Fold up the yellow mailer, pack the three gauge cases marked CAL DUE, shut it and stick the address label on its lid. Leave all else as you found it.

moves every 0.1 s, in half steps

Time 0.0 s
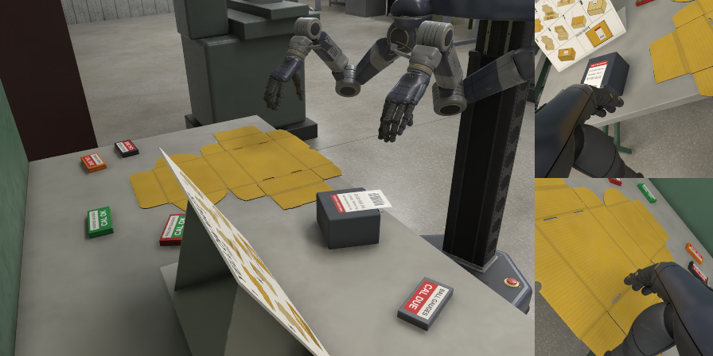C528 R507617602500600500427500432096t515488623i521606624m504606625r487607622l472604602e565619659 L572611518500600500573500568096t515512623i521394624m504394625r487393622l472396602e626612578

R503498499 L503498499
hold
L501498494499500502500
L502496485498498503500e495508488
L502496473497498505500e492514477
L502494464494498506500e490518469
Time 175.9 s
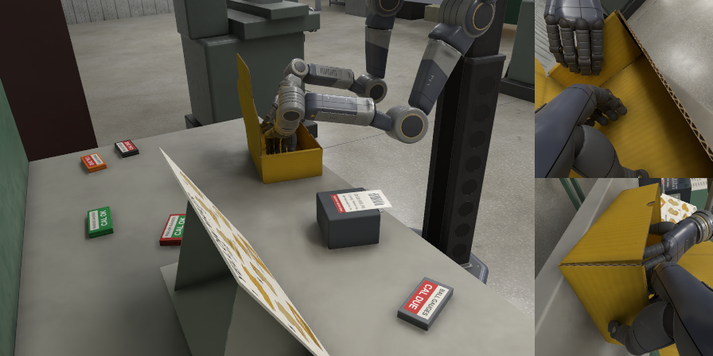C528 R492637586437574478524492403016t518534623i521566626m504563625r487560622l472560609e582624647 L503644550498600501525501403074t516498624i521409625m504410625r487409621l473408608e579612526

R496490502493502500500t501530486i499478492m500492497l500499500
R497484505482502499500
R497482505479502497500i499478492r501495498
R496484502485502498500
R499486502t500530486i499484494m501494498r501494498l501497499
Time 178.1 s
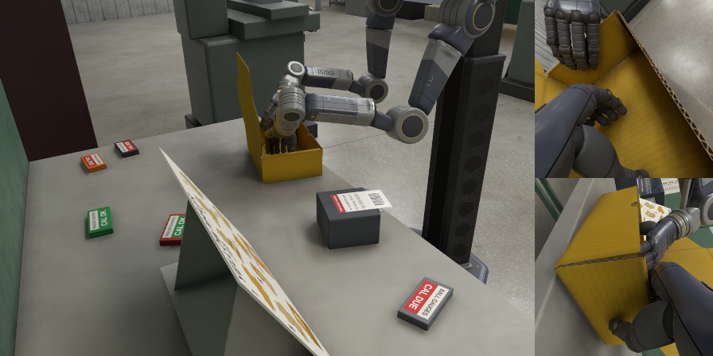C528 R491636587439572467525477406006t518536624i522555625m504558625r487560622l473564610e583624648 L502643550498600502525503403074t516498624i521409625m504410625r487409621l473408608e579612526

R501516498508496502500 L507534500
R502522497511494504500t498532484l500494499
R505528496512496503500i499489495l500494499
R503536495512502500500i499488495l501495499
R504542493511506497500l502495499
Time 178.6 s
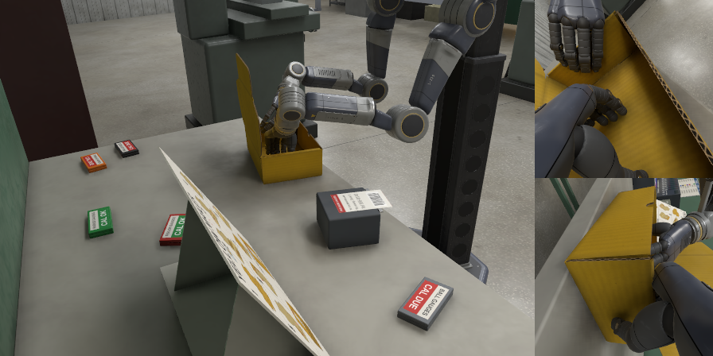C528 R491638587436571473526487404004t515539623i521556625m504558624r487559622l470561609e583624648 L502644550498600500525501403073t515498624i521410625m503410625r487409621l473408608e579611526

R504548493511506497500t503529486i499484493m501493497r501496499l502497499
R502548492509504496500
R501546494
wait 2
R500540496t504523490i497487495m500494498l503498500
R500534496t503516494i498491497m500496499r500497499l502498500
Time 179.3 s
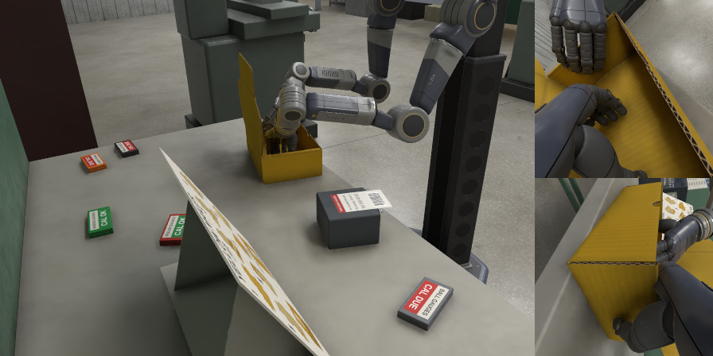C528 R491639587434571477523490403004t514539622i522556625m505558624r487559622l470561609e584624648 L503644550498600500525501403073t514498624i521410625m503410625r487409621l473408608e579612526

R500530496t501506498i500497499m500499499r500499500l500499500
R499524495504498493500t500499500i501500500m500501500r500501500l499501500
R499518497t500498500i501502500m500502500r500502500l500502500
R499508497502498492500t501500500i501501500m500501500
R504494498504498489500t501500500i501502500m500502500r500502500l500502500
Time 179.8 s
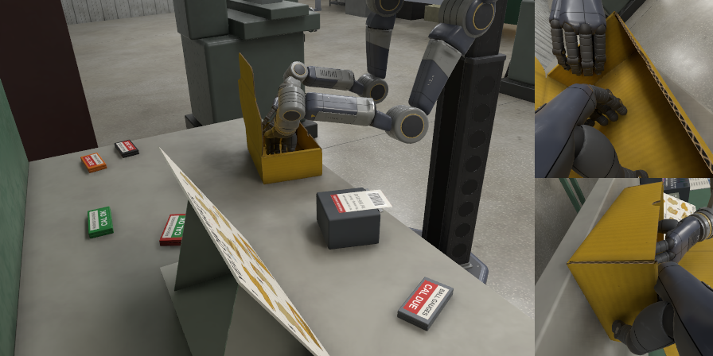C528 R491639587436574477524491403009t514535623i523559625m504560625r487561622l470563610e582624647 L503644550498600501525501403074t515498624i521410625m504410625r487409621l473408608e579612526

R505480499505498484500t500497500i500505500m500505500r500505500l500506500
R507464500504500477500t501491501i499509500m500507501r500507500l500508500
R509452501506500469500i498505500m500504501r500504500l502504500
R509448501507500467500t501491501i498507500m500506500r500506500l502506499
R509450501507500467500t500496500i499504500m500503500r500503500l502502500
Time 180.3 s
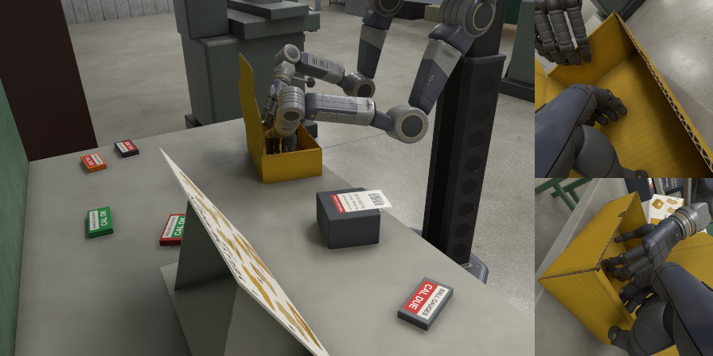C528 R494629587454587481522490403026t515526624i522566625m504567625r487568622l472570609e569621646 L502644550498600501525501403074t515498624i521410625m504410625r487409621l473408608e579611526

R506454506506504466500t500494500i499507500m500506500r500506500l501505500
R500460512504510465500t500497500i500503500r500503500
R494472518500516468500t500496500i500504500m500505500r500504500l500504500
R491482520497520468500t500496500i500503500r500503500l500503500
R487490522496522470500m500502500
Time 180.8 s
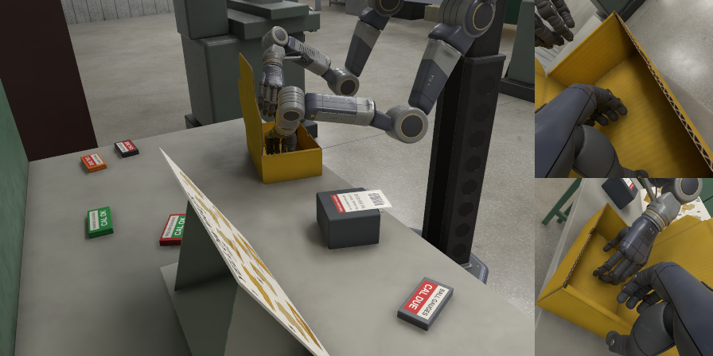C528 R495620591481597486508487401039t515520624i521574625m504574625r487575622l472576610e556616645 L502644550498600501525501403074t515498624i521410625m504410625r487409621l473408608e579611526

R485492526497524473500i500502500m500502500r500502500l500502500
R487494527497524473500
R488494525497524473500t500498500i500502500m500502500r500502500l500502500
R486494524497524473500
R486492524497524473500i500502500m500502500l500502500
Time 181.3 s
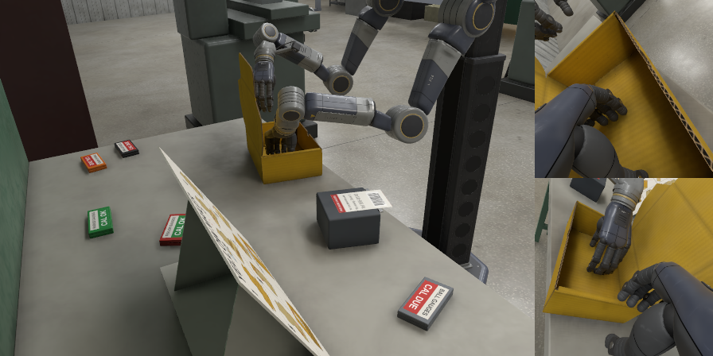C528 R492618599504599485482486403045t514517624i521577625m504577625r487577622l472579610e552614645 L502644550498600501525501403074t515498624i521410625m504410625r487409621l473408608e579611526

R488494525496524475500
R487494527496524475500t501498500i500502500m500502500r500502500l500502500
R487494527497524473500i500501500
R488494525497524473500t500498500i500502500l500502500
R488494525497524473500i500501500m500501500
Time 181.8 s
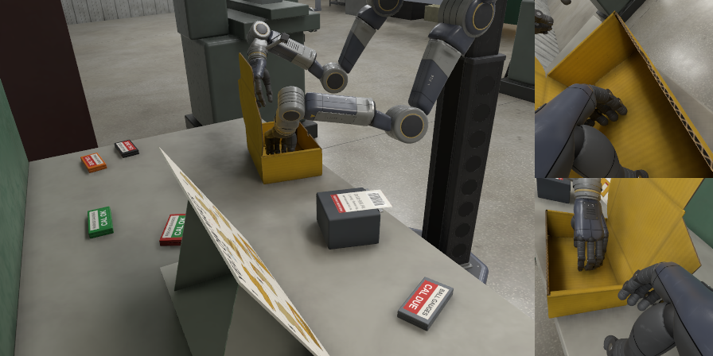C528 R489616605523595479459490409049t515515624i521578625m504579625r487579622l472581610e548612646 L502644550498600501525501403074t515498624i521410625m504410625r487409621l473408608e579611526

R485494526497526473500t500498500i500502500m500502500r500502500
R483494522496526475500i500501500m500501500
R477496516492526477500t500498500i500501500m500501500l500501500
R468500507489528482500i500501500m500501500 L506528497
R462500499489530487500r500501500l500502500 L505520499502498497500
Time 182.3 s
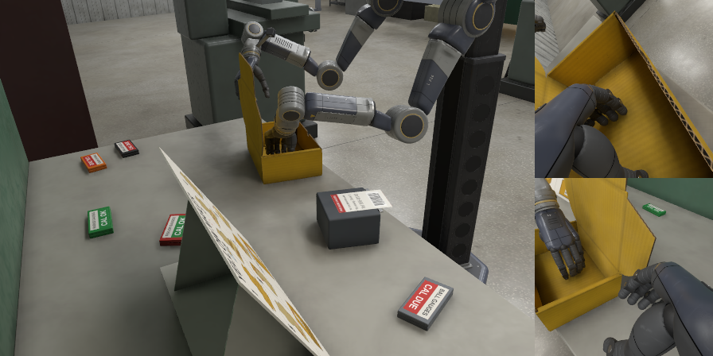C528 R484614611538585464434498425053t515513624i521580625m504581625r487581622l472583610e545609647 L502644550498600501525501403074t515498624i521410625m504410625r487409621l473408608e579611526

R457500491487530490500i500501500m500501500 L503502502502496497500
R456502488484532491500t500499500i500502500m500501500r500502500 L504484509504496498500t500495500i499503500m500503500r500503500l500503501
R456502488483532493500i500501500m500501500 L503480527505502496500t501489500i500505500m500502500
R458500489483532493500t500498500i500501500m500502500l500501500 L501486542503508495500t501482500i500509500m500505500r500506500l500505501e478486501
R459500490483532493500 L500494548501512494500t501473497i500515499m500508499
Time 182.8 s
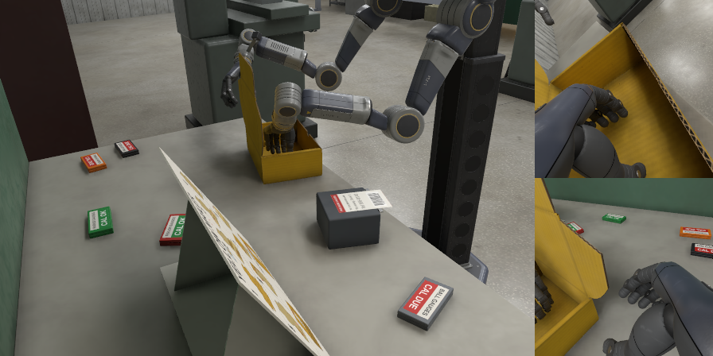C528 R470614607532575442415496448056t515512624i521582625m504582625r487583622l472585610e545609645 L502641555502600503524502403058t515488624i521415625m504413625r487413621l473413610e577611527

R459504488486532492500t500498500i500502500r500501500l501501500 L500498548501514494500t499500500i500503500m500505500r500505500l499501499
R457504487486532492500 L500498548504514493500m500503500l499500499
R457502487483532493500m500501500r500502500l500501500 L499502546504514493500t499512502i500496501m500501501r500503500l499500499
R457502487483532493500 L501516535503510490500l499499499
R460504486486532492500t500499500m500501500 L500528521504506489500m500501500l499498498
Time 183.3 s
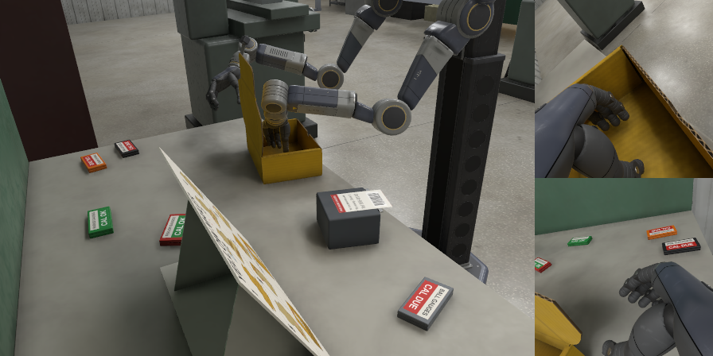C528 R457614603518563424403498476059t515510624i521584625m504584625r487585622l472587610e546610642 L502642568511599504512503401053t514487625i521419626m504419625r487418621l474420611e570607530

R471502486490524494500 L499530509503504490500l499497498
R486502480492516498500 L502532504502502492500
R505502464
R524502451 L505532499t498497500i500501500
R549502464500502500500 Lt499490499i500504499m500502500
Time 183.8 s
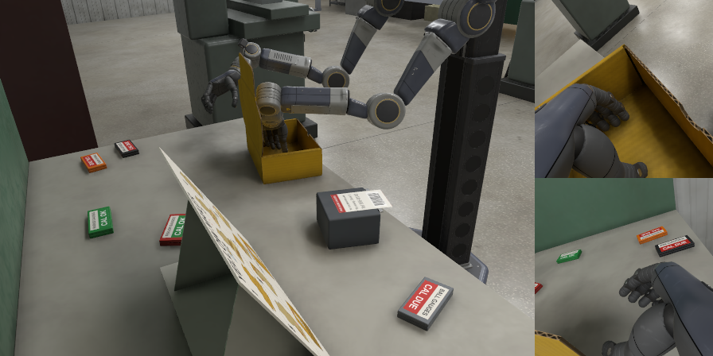C528 R456614595509557419401500489060t515509624i521584625m504584625r487585622l472587610e550612638 L501643569515599504511502401056t517491624i521420626m505420625r487418621l473417609e567604531

R568502482 Lt499484499i500507499m499503500
R576500481 Lt499480498i500508499m499505500
R572500468 Lt499482499i500504500m499504501
R556500447t502497501 Lt498485499i499500500m499503500
R536500431t503494501 Lt498488499i500497500
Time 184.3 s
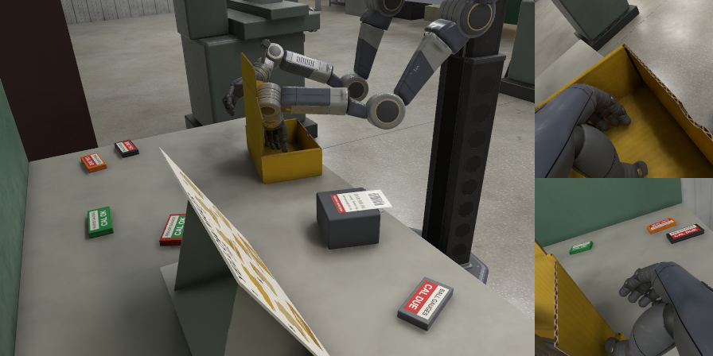C528 R474614587508557419400499490056t513514624i521584625m504584625r487585622l472587610e566620638 L501643569515599504511503401051t518490624i521427625m505420625r487418621l473417609e567604531

R507502423t503493501 Lt498491500i500496501m499502501
R479502425t504495500 Lt498493500i500496501m500501501
R451500441 Lt498494500i500497500
R438500459 Li500498500m500500501
R445500480500500500500 Lt497495501
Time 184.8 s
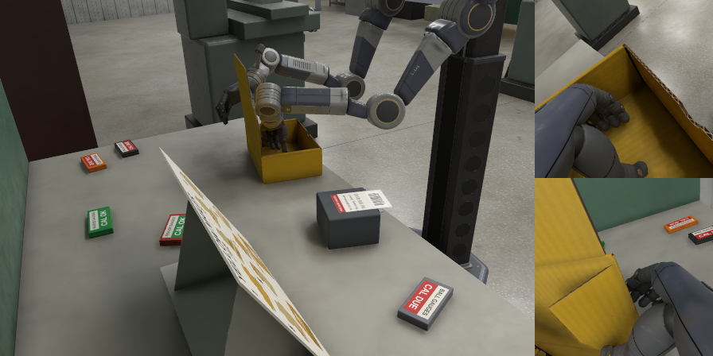C528 R467614571509557419401500489065t515504624i521584625m504584625r487585622l472587610e559616633 L501643569515599504511503401054t518490624i521422625m505421624r487418621l473417609e567604531

R464500491t503503500 Lt497494500
R481500496t503506500 Lt497493500i500501500
Rt503508501 Lt497492500
R496498500t503510501
Rt503512501
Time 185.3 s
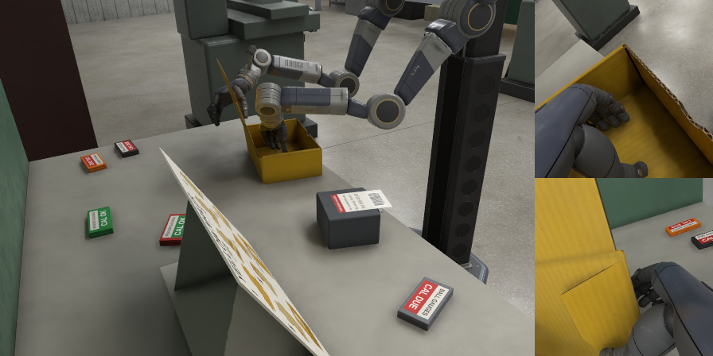C528 R463614569510557419401500488068t515502624i521584625m504584625r487585622l472587610e555614632 L501643569515599504511503401054t518490624i521422626m504421624r487418621l473417609e567604531

Rt503513500 Lt498493501
Rt503513500 Li500499500
Rt503514500 Lt498494500
Rt503514500
Lt498492500i500501500
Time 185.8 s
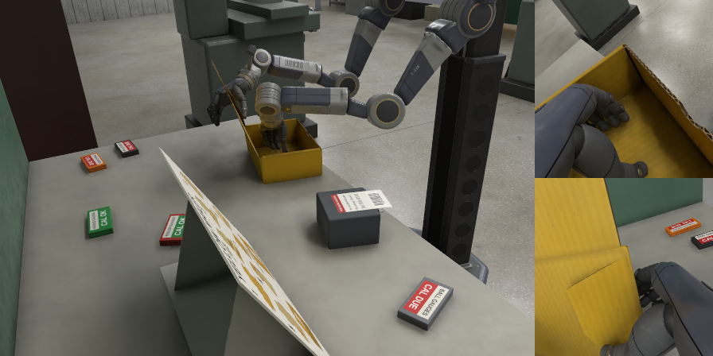C528 R463615569510558419401500488064t515506624i521584625m504584625r487585622l472587610e555614632 L501643569515599504511503401054t518490624i521421626m504421624r487418621l473417609e567604531

Rt503514500
Rt503514499
Rt503515499 Lt498493500
Li500499500
Lt498494500
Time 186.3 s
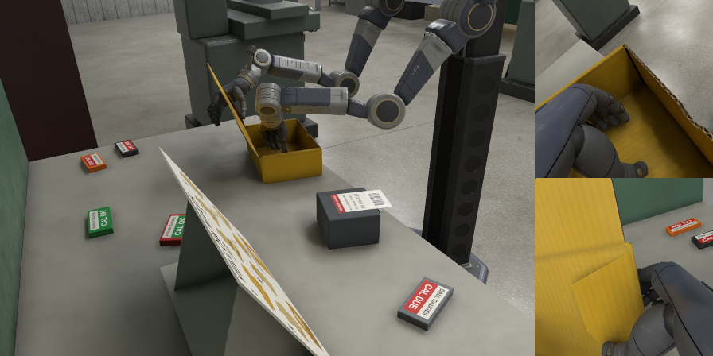C528 R463615569510558419401500488060t515509624i521584625m504584625r487585622l472587610e555614632 L501643569515599504511503401054t518490624i521422626m504421625r487418621l473417609e567604531

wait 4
Lt498493500
Rt503512500
hold
hold
hold
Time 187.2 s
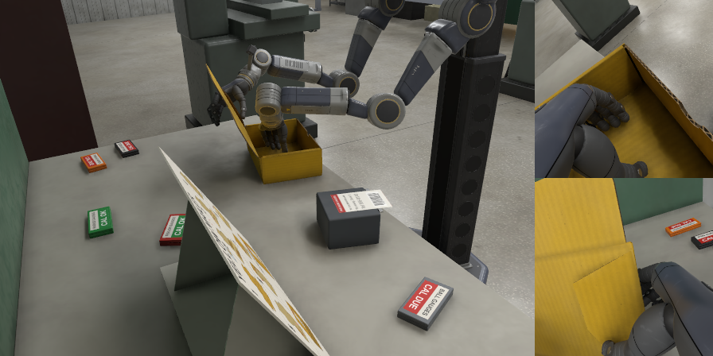C528 R463615569510558419401500488060t515510625i521584625m504584625r487585622l472587610e555614632 L501643569515599505511503401054t518490624i521422626m504421625r487418621l473417609e567604531

hold
R504498509
R517498522
R530500548t502509499
R538502575t500507499i500499500m500499500r501498500l500499500
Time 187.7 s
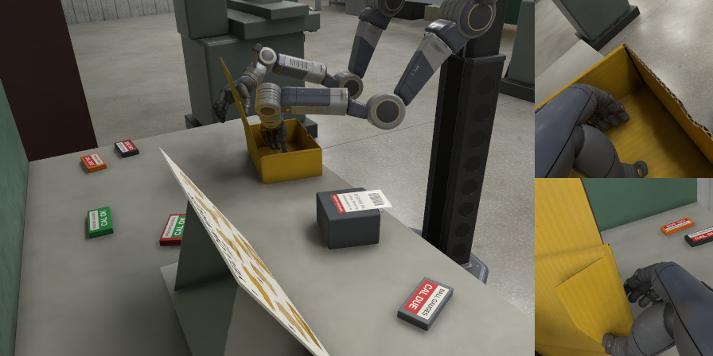C528 R468614576509557419401500489052t518518624i521584625m504584625r487585622l472587610e558616634 L501643569515599505511503401054t518490624i521422626m505421625r487418621l473417609e567604531

R540502590503498499500t498502499i499500500m499500500r501500500l501500500 L510528499
R541498593506494501500t498501500i500498500m500498500r500498500l500499500 L510522499
R557496577511490502500t498493500i500499500m500499500 L515498495503500499500
R585494554517484503500t498493501i500498500m500498500r500498500l500498500 L519468490503500502500
R603492537520480505500 L521428487501500505500t499497500
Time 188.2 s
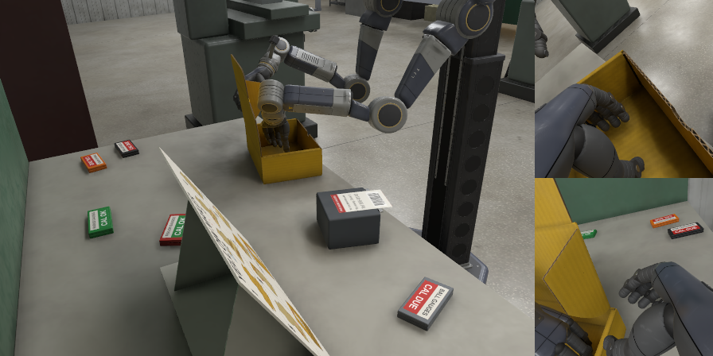C528 R484614596514565426402499481054t515514624i521582625m504582625r487583622l472585610e568621641 L503639568514599505511504401048t516484624i521422626m504421625r487418621l473417609e569605531

R611490532522478506500t499498500l500501500 L525400485500498507500t499502500i500499500r500501500l500501500
R601492526520476505500i500499500m500498500r500499500l500499500 L527406469500492504500t499503500i500498500m500499500r501500500l500499500
R582494515520476505500m500499500l500500499 L526426448498482499500t500502500i500499500m500499500r500501500l500501500
R561498498519474507500t500503500i500498500r500498500l500497500 L523450432500474493500t500502500i500498500m500498500r500499500l500499500
R542500483520472509500t500501500i500499500m500499500r500499500l500501500 L523474425502468489500i500499500m500499500r500500501
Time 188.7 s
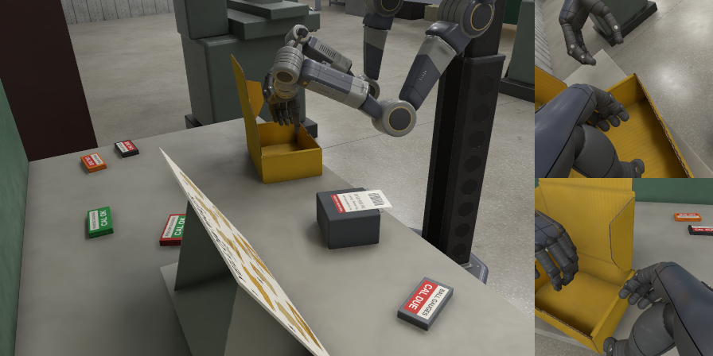C528 R505613601523579443408498460052t515514624i521580625m504581625r488581622l472583609e577623644 L510618555513599507526503403052t515487624i521420626m504419625r487419621l473417609e572606526

R530500471519470511500t500503500i500498500r500499500l500498500 L524486423502466489500t500502500i500498500m500498500r500498500l500498500e529508466
R523498465515470513500t500500501i500499500r500499500l500500499 L524488423502464489500i500499500m500499500r500499500l500499500e533502452
R518498462515470513500t500499500m500499500l500498500 L521488424502464489500t500502500i500498500m500498500r500498500l500499500e531498446
R518500462515468513500t500499500i500499500 L518490425504466489500t500501500i500499500m500499500r501500500e530494448
R515500462515470513500m500499500r500499500 L512492428506468490500t500502500i500498500m500499500r500499500l500499500e527490449
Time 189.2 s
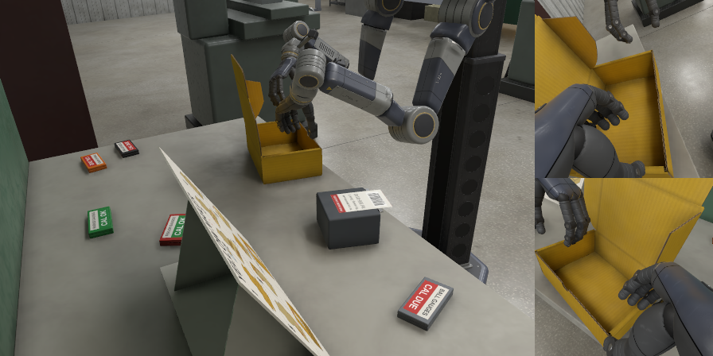C528 R511613591526589463424495435050t515514624i521579625m504579625r488580622l472582609e571622642 L515615535519597515557502418056t515489624i521418625m504417625r488417622l473415609e581607514

R515500462515470513500t500501500 L506494430509468489500t500501500i500499500e524488454
R515500462515470513500m500499500l500499500 L502494432510468487500m500499500e516490468
R513500461515470513500 L499496435512468486500
R512502459515470513500 L496498435514470487500t500501500i500499500m500499500r500499500l500499500
R511504458514470515500 L496498435513470489500
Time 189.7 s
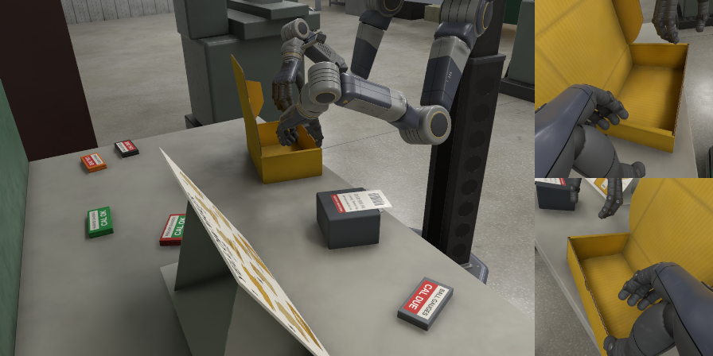C528 R514614581521596485447498416049t515515624i521578625m504578625r488579622l472581609e564619638 L515614517523591533579502438058t515490624i521416626m504416625r487416622l473413609e585604505

R507508456512470516500 L496496435513470489500m500499500r500499500
R502512453507472516500m500501500l500501500 L497498438514468487500
R498516448504470516500 L498498448510472490500
R493520445504468516500t500499500i500501500r500501500 L498498460508480493500
R489522443503468518500 L500498477505490496500
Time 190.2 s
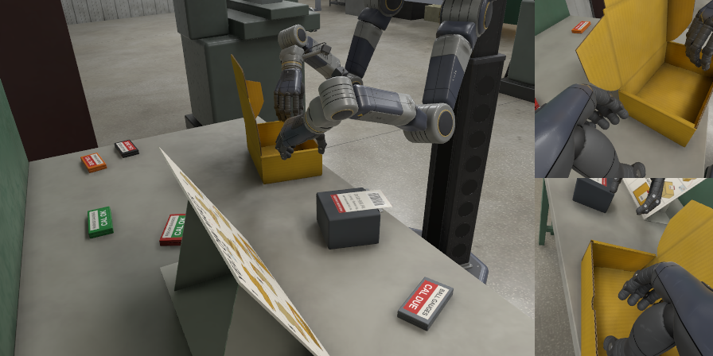C528 R513618567509600496474499404050t515515624i521579625m504579625r488580622l472582609e558616634 L514614502521585549591500459059t515490624i521416626m504416625r487415622l473413609e586602501

R487522442502470517500 L501500494501496498500
R488524445502468517500t500499500i500501500m500501500l500501500
R489530447500468516500
R488538456499468513500
R491548464499466509500
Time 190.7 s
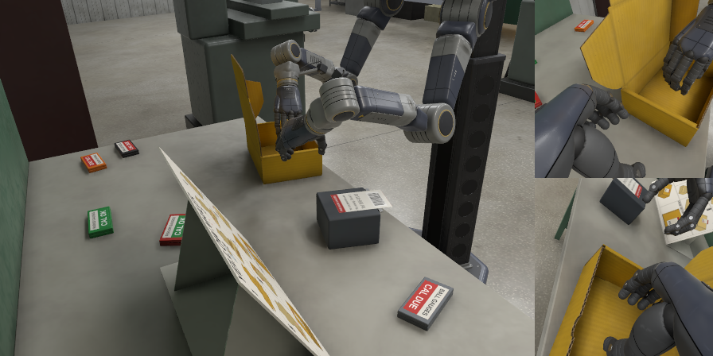C528 R509627552496600498505499400052t515514624i521580625m504580625r488580622l472582609e553612629 L514614502521585549592500460059t515490624i521416626m504416625r487415622l473413609e586602501

R493558473499464506500 L501498503
R493566480498464503500
R495562488499472502500
R497554494500482500500
R498544496500490496500
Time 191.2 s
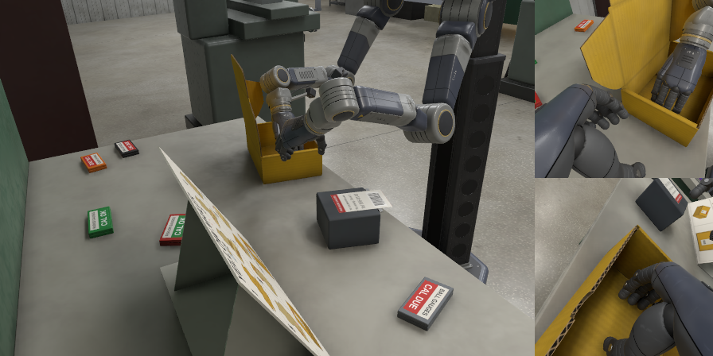C528 R507643547495600497530498405052t515513624i521580625m504580625r488580622l472582609e550609627 L514614502521585549592500460059t515490624i521416626m504416625r487415622l473413609e586602501

R498532499502496489500
R498532503505498480500
R497532505505498468500
R497530505504500470500t498502500
R501530505500500479500t498503500
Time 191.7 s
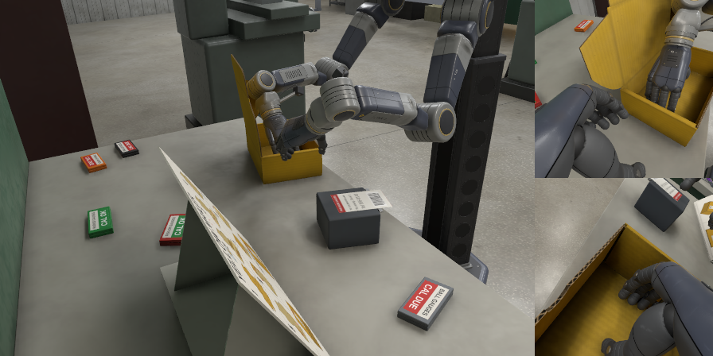C528 R506643546514599502531497405054t517511624i521580625m504580625r488580622l472582609e543602621 L514614502521585549592500460059t515490624i521416626m504416625r487415622l473413609e586601501

Rt497504501
R507532508499500495500
Rt496505501
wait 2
Rt495505500m500501501
hold
Rt495506500 L497500501
Rt494506500
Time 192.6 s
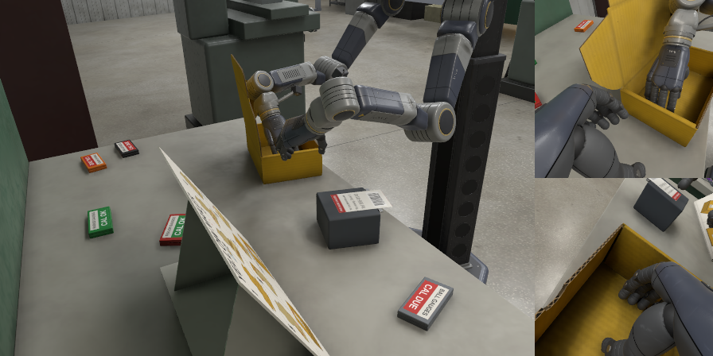C528 R506643546515599502531497405053t517512624i521580625m504580625r488580622l472582609e542601620 L514614502521585549592500460059t515490624i521416626m504416625r487415622l473413609e586601501

L497502501
Rt494506500
Rt493507500
L494500499500498500500
L479500497504490500500
Rt493507500 L463500492512482500500
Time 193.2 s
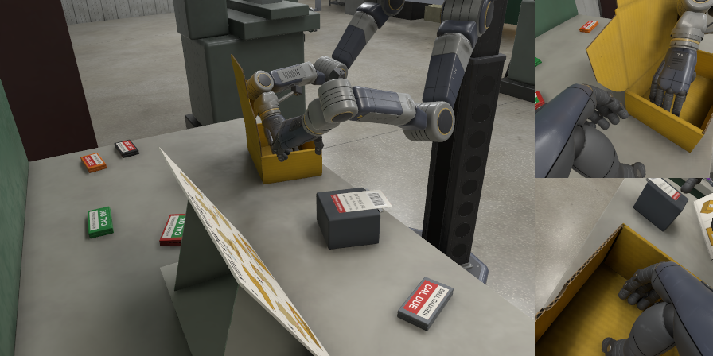C528 R506643547515599502531497405053t516512625i521580625m504581625r488580622l472582609e542601620 L511614502519583552594501465059t515490624i521416626m504416625r487415622l473413609e585601501

R506532506t492507500m500500501 L449502489514474499500
L440504488517470498500
Rt492508499 L437504489517468498500
L438502487516466500500
Rt491508499 L440502488518466501500
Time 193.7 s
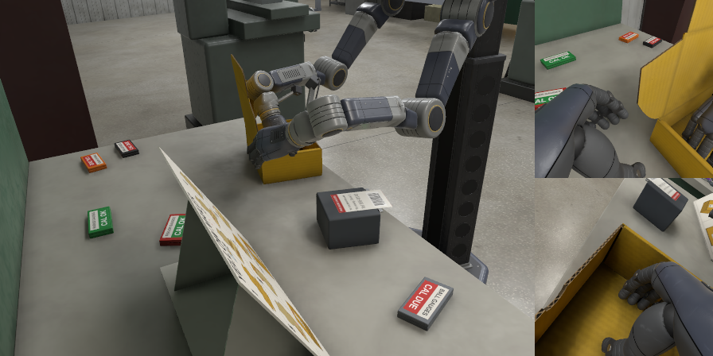C528 R506643546515599502531497405053t516512625i521580625m504580625r488580622l472582609e542601620 L494614499502574568600504493059t515490624i521416626m504416625r487415622l473413609e580599502

L442504489519468499500
L440504488517468498500
Rt491509499 L440504488516466500500
L439504490516466500500
L442504492516470500500
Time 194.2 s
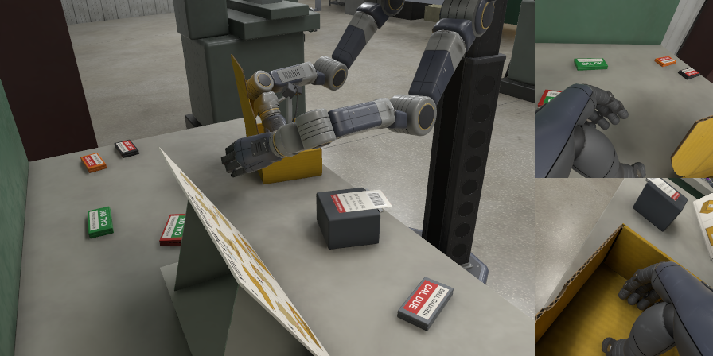C528 R506643547515599502531497405053t516513625i521580625m504581625r488580622l472582609e542601621 L477614496480561577597502524059t515490624i521416626m504416625r487415622l473413609e575598505

Rt490509498 L455502502512478500500e493500508
Rm500499500 L469502514507484500500e501508510
L483502537
Rt490510499 L493502552
R506532506m500499501 L504502541500498500500
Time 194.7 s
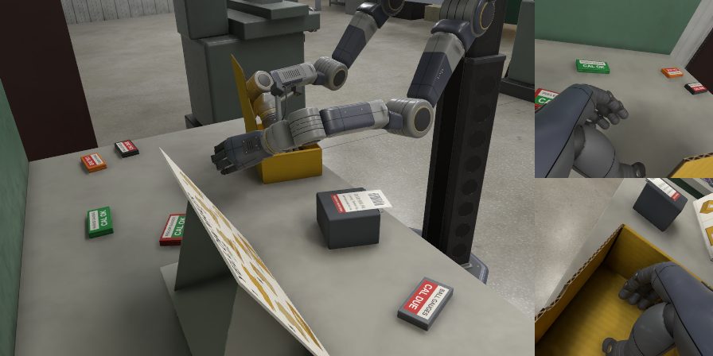C528 R506643547515599501531497405053t516513624i521580625m504581625r488580622l472582609e542601621 L471614504473558577594500533059t515490624i521416626m504416625r487415622l473413609e575601509

L517502526
Rt490510499 L541502517
L562502520
Rt489511499 L567502532
L561502547t500502500
